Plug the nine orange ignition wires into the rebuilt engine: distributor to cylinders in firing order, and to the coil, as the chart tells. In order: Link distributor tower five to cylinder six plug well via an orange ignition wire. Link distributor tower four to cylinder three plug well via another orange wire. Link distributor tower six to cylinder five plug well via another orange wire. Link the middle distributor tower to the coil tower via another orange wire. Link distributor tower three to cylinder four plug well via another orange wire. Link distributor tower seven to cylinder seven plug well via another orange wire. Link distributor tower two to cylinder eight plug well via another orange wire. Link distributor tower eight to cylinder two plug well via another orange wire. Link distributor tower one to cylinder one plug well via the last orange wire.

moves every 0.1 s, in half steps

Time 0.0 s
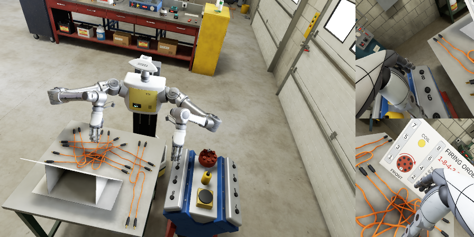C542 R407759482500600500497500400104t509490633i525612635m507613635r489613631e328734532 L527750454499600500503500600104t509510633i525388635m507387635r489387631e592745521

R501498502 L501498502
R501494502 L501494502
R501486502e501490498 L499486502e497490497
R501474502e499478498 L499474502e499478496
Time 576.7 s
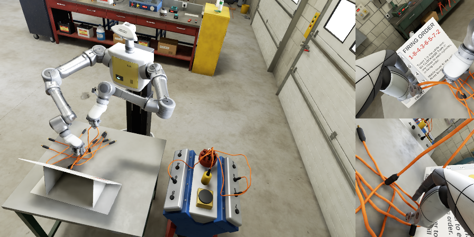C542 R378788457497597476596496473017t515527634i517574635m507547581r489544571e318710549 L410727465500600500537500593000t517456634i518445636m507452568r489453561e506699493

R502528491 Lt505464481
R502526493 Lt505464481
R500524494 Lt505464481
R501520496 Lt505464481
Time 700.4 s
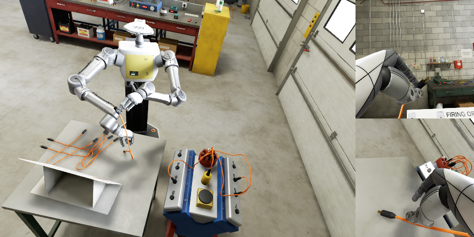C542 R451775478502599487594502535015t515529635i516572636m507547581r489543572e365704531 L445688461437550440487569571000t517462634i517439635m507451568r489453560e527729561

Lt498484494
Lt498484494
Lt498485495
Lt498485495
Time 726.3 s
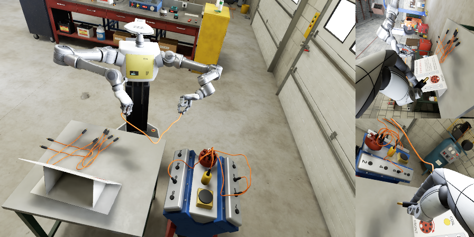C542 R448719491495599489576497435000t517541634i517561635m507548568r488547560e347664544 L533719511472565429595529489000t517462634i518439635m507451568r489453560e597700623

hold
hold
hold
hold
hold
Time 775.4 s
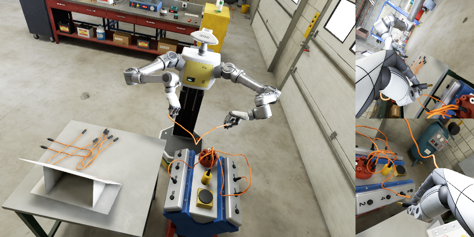C542 R518719498490599491550497413000t517540634i517560635m507548568r488547560e443703573 L605719488459589478586529459000t517460633i518440634m507451567r489453560e690696558

R501508498496500501500t505534483 L499508502496500501500t501470486
R502522491494500500500t505534483 L498522501490500503500t501470486
R505540480488500501500t505534483 L499542498484500502500t501470486
R507556471484502500500t505534483 L499558496478500504500t501470486
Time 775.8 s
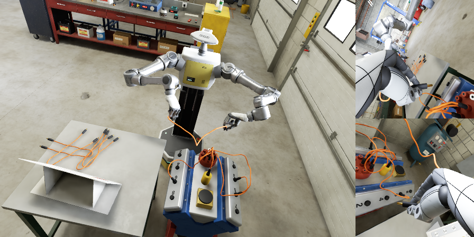C542 R519724495490599487550493414000t517540634i517560635m507548568r488547560e443707573 L605724487458587472586528457000t517460633i518440634m507451567r489453560e692699559

R510568466480502501500t505534483 L499570496472502505500t501470486
R507572465480500501500t505534483 L501576496470502506500t501470486
R507574465480500501500t505534483 L501578496470500506500t501470486
R507572465478502502500t505534483 L498578494470500506500t501470486
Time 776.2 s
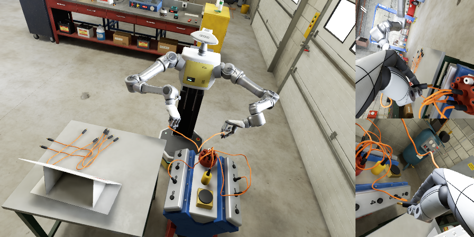C542 R521738487489596474549482415000t517540634i517560635m507548568r488547560e446720574 L605739485456578456585521451000t517460633i518440634m507451567r489453560e695709564

R509574464478502502500t505534483 L498578494470500504500t501470486e508552516
R509574463478500502500t505534483 L498578494472500503500t501470486e506548515
R509574463480500501500t505534483 L498576494472500505500t502470486e502552514
R509568464478502502500t505534483 L498570494474500505500t502470486
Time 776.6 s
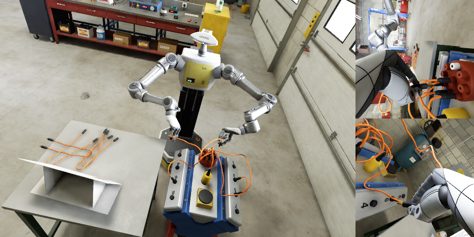C542 R523753478488591461549471418000t517540634i517560635m507548568r488547560e450734575 L604755482453567442584513448000t517460633i518440634m507451567r489453560e697719568

R507572465478502502500t505534483 L499562498482500503500t502470486
R507574465477502500500t505534483 L500548500488500501500t502470486
R505574466477500500500t505534483 L499534502t502470486
R506576467478500502500t505534483 L497520503t502470486
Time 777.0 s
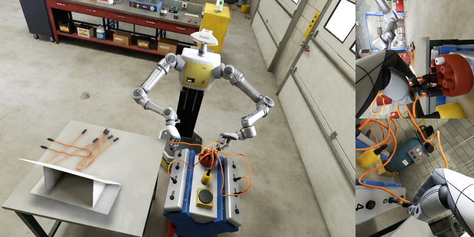C542 R525768470487584448549460423000t517540634i517560635m507548568r488547560e458749578 L605766481453560436584509447000t517460633i518440634m507451567r489453560e696727570

R507574469480502501500t505534483e550568518 Lt502470486
R508572473482502501500t505534483 Lt502470486
R512562482484500500500t505534483 Lt502470486
R514550490t505535483i507467482 Lt502470486
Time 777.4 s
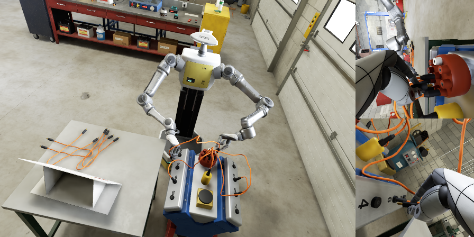C542 R527783464486577438549451428000t517540634i517560635m507548568r488547560e468762582 L605768481453560436584509447000t517461633i518439635m507451567r489453560e696728570

R513532495494500500500t505535483 L499498502t502469486
R508516498t505535483 Lt502469485
R502506501t505535483 Lt502468485
R499500502t505535483 Lt503468485
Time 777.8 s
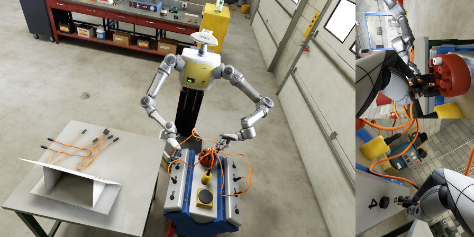C542 R529788463486576436549449429000t517540634i517561635m507548568r488547560e472766584 L605768481453560436584509447001t517462633i518439635m507451567r489453560e696728570

Rt505536483 Lt503467485
Rt505536483 Lt503468485
Rt505536482 Lt503467485
Rt505537482 Lt503467485
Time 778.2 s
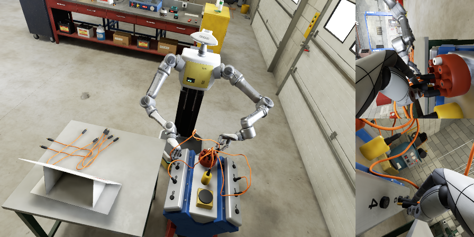C542 R529788463486576436549449429000t517539634i517561635m507548568r488547560e472766584 L605768481453560436584509447002t516463634i518438635m507451567r489453560e696728570

Rt505537482 Lt503467485
Rt505537482 Lt503467485
Rt505538482i507465481 Lt503467485
Rt505538482 Lt503467485
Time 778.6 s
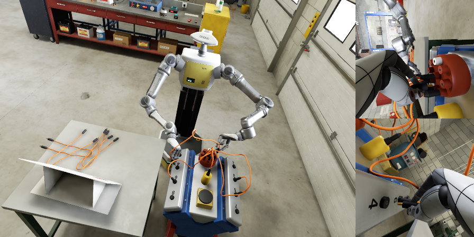C542 R529788463486576436549449429001t516538635i517563636m507548568r488547560e472766584 L605768481453560436584509447002t516463634i518438635m507451567r489453560e696728570

Rt505538482 Lt503467485
Rt505538482i507464481 Lt503467485
Rt505539482 Lt503467485
Rt505539482 Lt503467485
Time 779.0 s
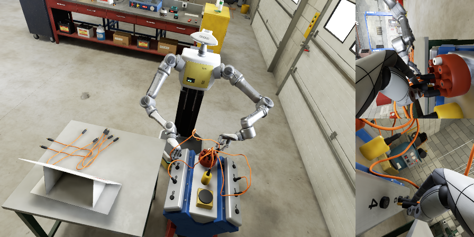C542 R529788463486576436549449429001t516538635i517563636m507548568r488547560e472766584 L605768481453560436584509447002t516463634i518438635m507451567r489453560e696728570

Rt505539481 Lt503467485
Rt505539481 Lt503467485
Rt505539481 Lt503467485
Rt505539481 Lt504467485
Rt505539481 Lt504467485
Rt505539481 Lt504467485
Rt505539481 Lt504467485
Rt505539481 Lt504467485
Rt505539481 Lt504467485
Rt505539481 Lt504467485
Rt505539481 Lt504467485
Rt505539481 Lt504467485
Rt505539481 Lt504467485
Rt505539481 Lt504467485
Rt505539481 Lt504467485
Rt505539481 Lt504467485
Rt505539481 Lt504467485
Rt505539481 Lt504467485
Rt505539481 Lt504466485
Rt505539481 Lt504466485
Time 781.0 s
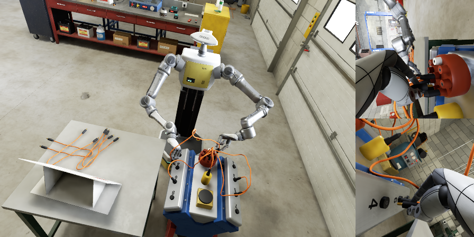C542 R529788463486576436549449429001t516538635i517563636m507548568r488547560e472766584 L605768481453560436584509447002t516463634i518438635m507451567r489453560e696728570

Rt505539481 Lt504466485
Rt505539481 Lt504466484
Rt505539481 Lt505466484i506531483
Rt505539481 Lt505466484
